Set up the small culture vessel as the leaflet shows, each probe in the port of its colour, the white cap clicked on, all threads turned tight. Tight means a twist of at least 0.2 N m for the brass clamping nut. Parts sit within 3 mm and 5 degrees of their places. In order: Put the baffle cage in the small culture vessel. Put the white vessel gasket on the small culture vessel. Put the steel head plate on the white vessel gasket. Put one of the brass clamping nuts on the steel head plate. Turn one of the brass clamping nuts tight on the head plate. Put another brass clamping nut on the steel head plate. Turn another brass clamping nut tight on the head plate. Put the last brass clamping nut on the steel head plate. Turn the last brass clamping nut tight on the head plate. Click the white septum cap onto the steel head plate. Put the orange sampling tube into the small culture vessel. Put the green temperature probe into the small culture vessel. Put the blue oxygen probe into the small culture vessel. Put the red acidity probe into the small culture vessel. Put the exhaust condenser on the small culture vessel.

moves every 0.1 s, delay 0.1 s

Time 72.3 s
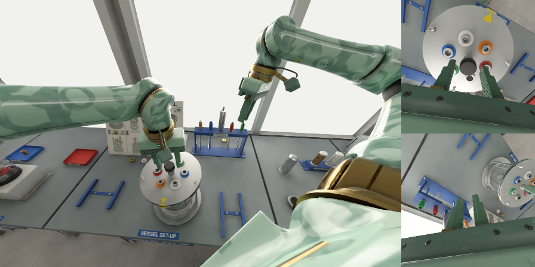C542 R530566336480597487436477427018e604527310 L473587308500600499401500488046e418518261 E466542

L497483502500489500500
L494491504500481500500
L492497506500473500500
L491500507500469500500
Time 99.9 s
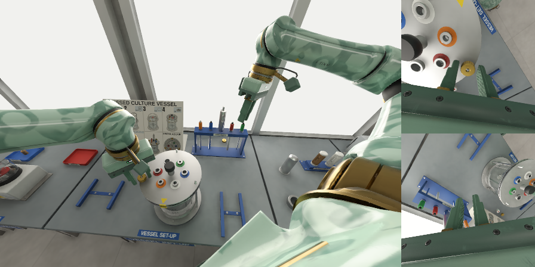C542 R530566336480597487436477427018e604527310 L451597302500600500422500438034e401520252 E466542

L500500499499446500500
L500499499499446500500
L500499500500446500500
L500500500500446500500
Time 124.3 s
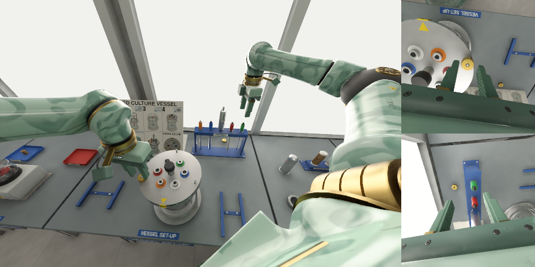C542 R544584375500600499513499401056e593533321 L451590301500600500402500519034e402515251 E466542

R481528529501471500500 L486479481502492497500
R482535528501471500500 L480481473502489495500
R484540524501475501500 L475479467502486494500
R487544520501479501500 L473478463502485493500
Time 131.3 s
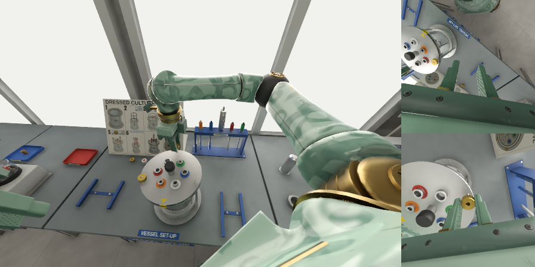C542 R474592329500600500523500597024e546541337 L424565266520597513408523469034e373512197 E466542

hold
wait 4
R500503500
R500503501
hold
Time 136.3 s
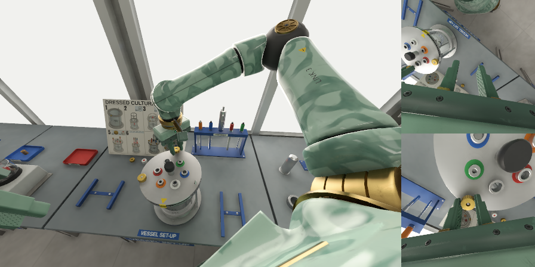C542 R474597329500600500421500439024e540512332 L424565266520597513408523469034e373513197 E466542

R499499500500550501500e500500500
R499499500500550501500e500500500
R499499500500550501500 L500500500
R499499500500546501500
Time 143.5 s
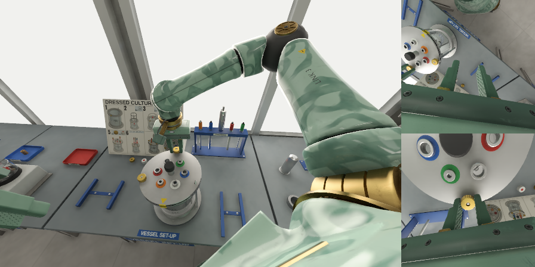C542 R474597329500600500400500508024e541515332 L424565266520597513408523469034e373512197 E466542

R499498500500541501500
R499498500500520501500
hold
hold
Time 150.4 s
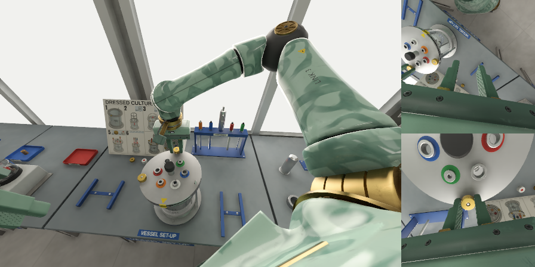C542 R474597329500600500400500508024e540513332 L424565266520597514408523469034e373513198 E466542

R499498501500531501500
hold
hold
hold
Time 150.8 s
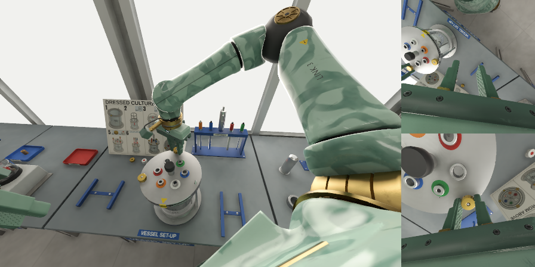C542 R474597329500600500416500554024e538509330 L424565266520597513408523469034e373513198 E466542

R499498501501500500510
hold
hold
hold
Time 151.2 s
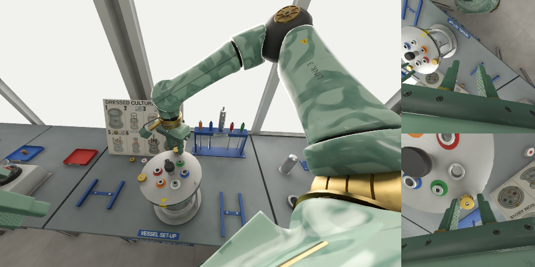C542 R474597329500600500416500554034e538509330 L424565266520597513408523469034e373513197 E466542

R501500499500487500500
R501500499500465500500
R500500499500450500500
R500500500500446500500
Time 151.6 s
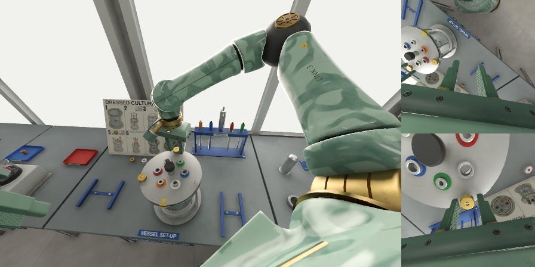C542 R474597329500600500402500522034e540511331 L424565266520597514408524469034e373513197 E466542

R500500500500446499500
R501500499501446499500
R501499499500446500500
R500499500500446500500
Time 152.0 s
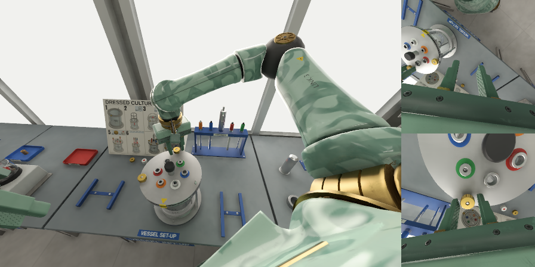C542 R474597329500600500425500434034e543521335 L424565266520597514408524469034e373513197 E466542

R500500500501447500500
R500500500501447499500
R500500500500446499500
R501500500500446500500
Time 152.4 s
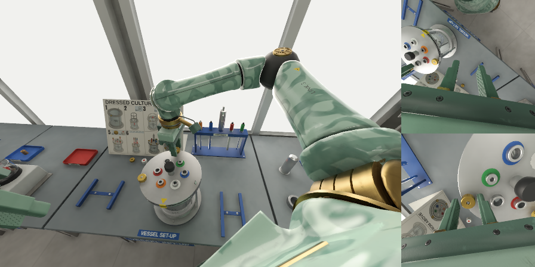C542 R473597329500600500488500401034e544526336 L424565266520597514408523469034e373513197 E466542

R501500499500446500500
R500500499501446500500
R500500500501446500500
R500500500501446499500
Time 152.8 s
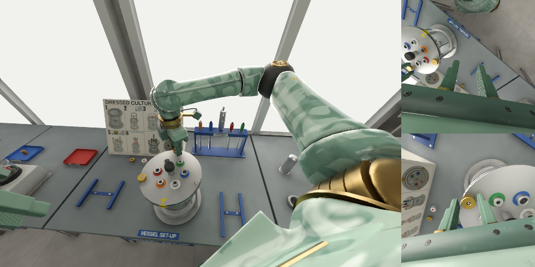C542 R473597329499600500566500425034e545533337 L424565266520597514408523469034e373513197 E466542

R500500500500447499500
R501500499500446500500
R501499499500446500500
R500499500501446500500
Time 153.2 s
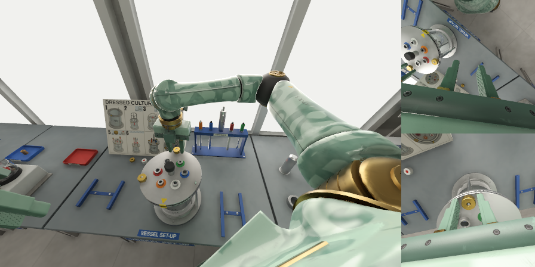C542 R474597329500600500600500508034e546541337 L424565266520597513408523469034e373513197 E466542

R500500500501446500500
R501500499500446500500
R500500499500446499500
R500500500501446500500
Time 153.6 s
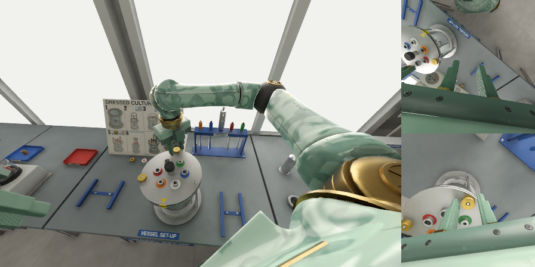C542 R474597329500600500568500573034e546546337 L424565266520597513408523469034e373513197 E466542

R500500500500446500500
R501500500500447499500
R501500499500459500500
R500500499500481500500
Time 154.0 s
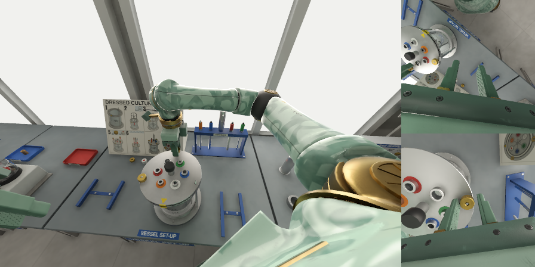C542 R474597329500600500495500600034e545552337 L424565266520597513408523469034e373513197 E466542

hold
R500499499500500500500
R500499500500500500466
hold
hold
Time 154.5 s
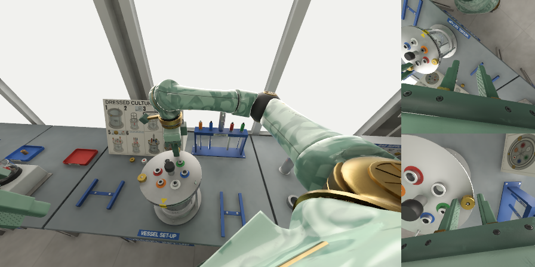C542 R474597329500600500486500599034e545553336 L424565266520597513408523469034e373513197 E466542

hold
R501500501501513500500
R500500501501535501500
R500500501500549501500
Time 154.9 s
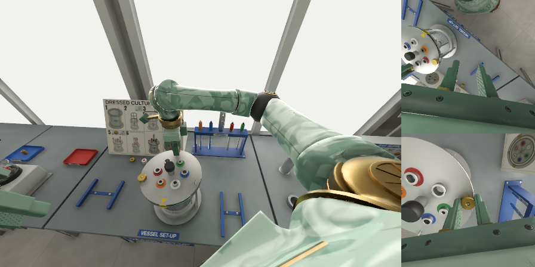C542 R473597329500600500493500600024e545553337 L424565266520597514408523469034e373513198 E466542

R500500500500554500500
R500499500500555500500
R500499500500554500500
R500499500500554500500
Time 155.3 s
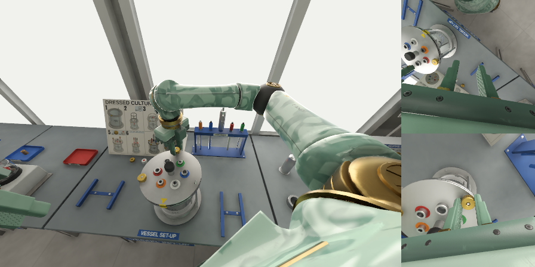C542 R473597329500600500566500575024e545546337 L424565266520597513408523469034e373513197 E466542

R500499500500554500500
R500499500500554501500
R500499500500554501500
R500499500500554501500
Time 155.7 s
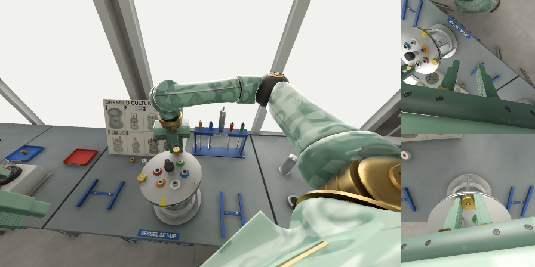C542 R474597329500600500600500501024e546540337 L424565266520597513408523469034e373513197 E466542

R500499500500554501500
R499499500500554501500
R499499500500554501500
R499499500500554501500
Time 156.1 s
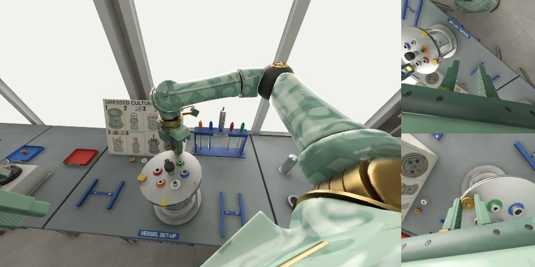C542 R474597329500600500560500420024e545532337 L424565266520597513408523469034e373513198 E466542

R499499500500554501500
R499499500500554501500
R499499500500554501500
R499498500500554501500
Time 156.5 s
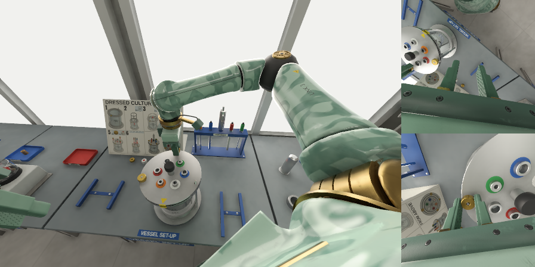C542 R474597329500600500491500400024e544527336 L424565266520597513408523469034e373513198 E466542

R499498500500554501500
R499498500500554501500
R499498500500554501500
R499498500500553501500
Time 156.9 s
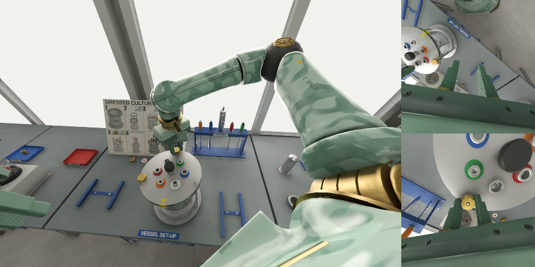C542 R474597329500600500420500440024e543520334 L424565266520597513408523469034e373513197 E466542

R499498500500553501500
R499498500500554501500
R499498500500554501500e492479491
R499498500500542501500
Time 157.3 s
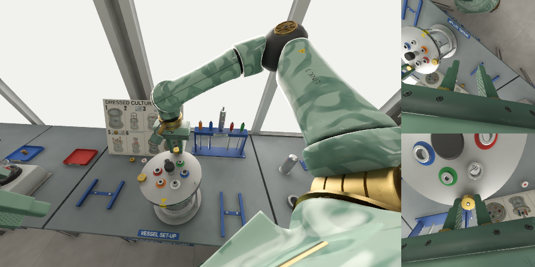C542 R474597329500600500402500518024e540513332 L424565266520597513408523469034e373513197 E466542

R499498500500520501500
hold
hold
hold
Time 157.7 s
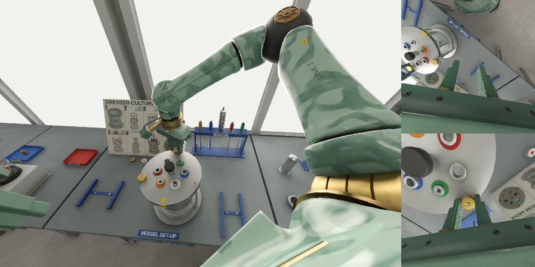C542 R474597328500600500416500554024e538509330 L424565266520597513408523469034e373513197 E466542

R499498500501499500510
hold
hold
hold
R501500500500487500500
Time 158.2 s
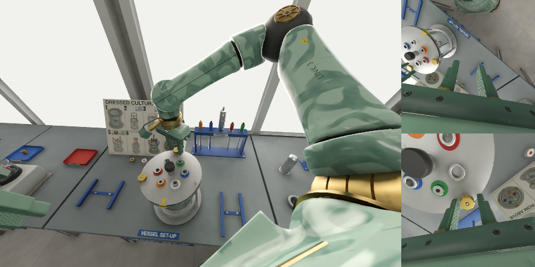C542 R474597329500600500416500554034e538509330 L424565266520597514408523469034e373513197 E466542

R501500500500465500500
R500500500500451500500
R500500500500447500500
R501500500500446500500
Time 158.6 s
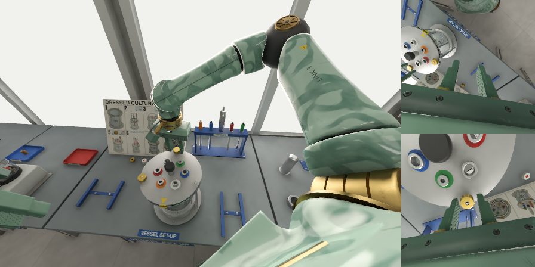C542 R473597329500600500401500511034e540513332 L424565266520597513408523469034e373513197 E466542

R501500499501446499500
R500500499501446499500
R500499500500446500500
R501499500500446500500
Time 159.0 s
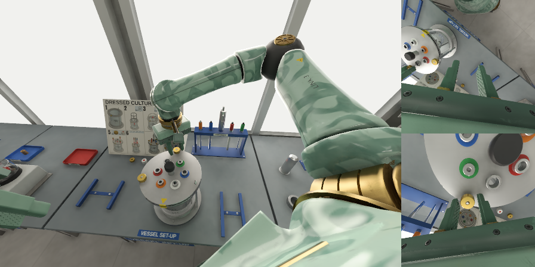C542 R473597329500600500425500434034e543521335 L424565266520597514408523469034e373513197 E466542

R501500500501446499500
R500500499501446499500
R500500500500446500500
R500500500500446500500
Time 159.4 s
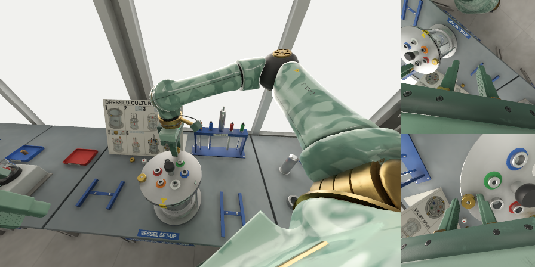C542 R474597329500600500499500400034e544528336 L424565266520597514408523469034e373513197 E466542

R501500500501446500500
R500500499501446499500
R500500499500447499500
R500500499500447500500
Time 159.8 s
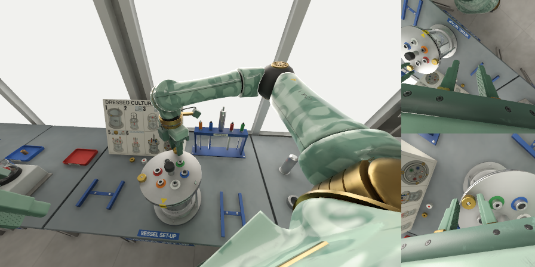C542 R473597329500600500580500440034e545536337 L424565266520597514408523469034e373513197 E466542

R501500500500446500500
R501500500501446500500
R500500500501446500500
R500499499500446499500
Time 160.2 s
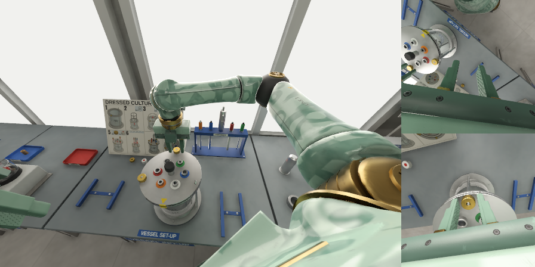C542 R474597329500600500600500508034e546541337 L424565266520597513408523469034e373513197 E466542

R500499499500446499500
R500500500500446500500
R501500500500446500500
R501500499501446500500
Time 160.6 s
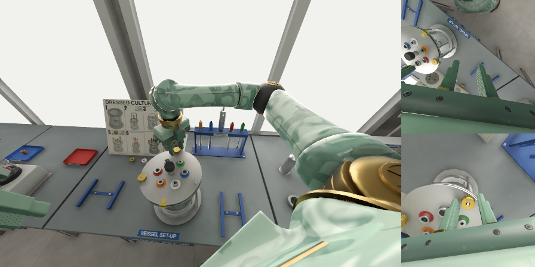C542 R473597329500600500560500580034e545547337 L424565266520597513408523469034e373513197 E466542

R500500499501446500500
R500500500500459500500
R500500500500481500500
hold
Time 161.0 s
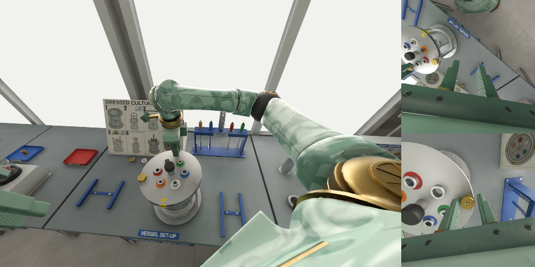C542 R474597329500600500489500599034e545553336 L424565266520597514408523469034e373513197 E466542

hold
R500500499500501500466
hold
R501499501500500500500
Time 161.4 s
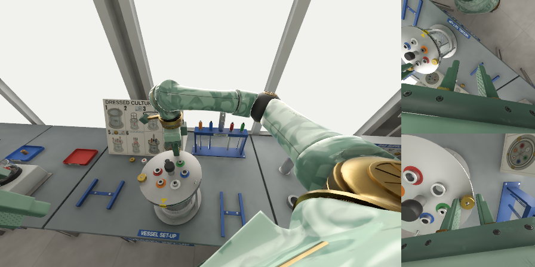C542 R473597329500600500485500599024e545553336 L424565266520597514408523469034e373513197 E466542

hold
R500499501500513500500
R500499501500535500500
R500499500500549500500
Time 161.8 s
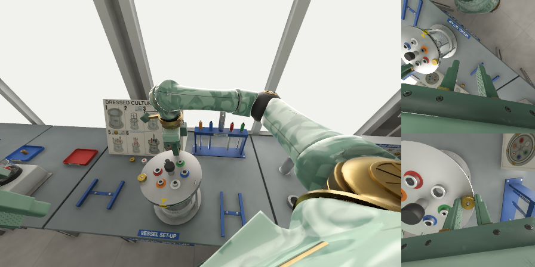C542 R473597329500600500501500600024e545553337 L424565266520597514408523469034e373513198 E466542

R500499500500554500500
R500499500500555500500
R500499500500554500500
R500499500500554501500
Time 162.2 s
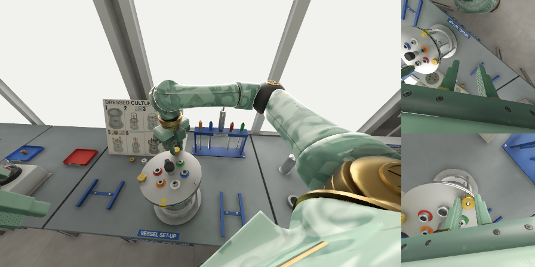C542 R473597329500600500574500567024e545546337 L424565266520597513408523469034e373513197 E466542

R500499500500554501500
R500499500500554501500
R500499500500554500500
R500499500500554500500
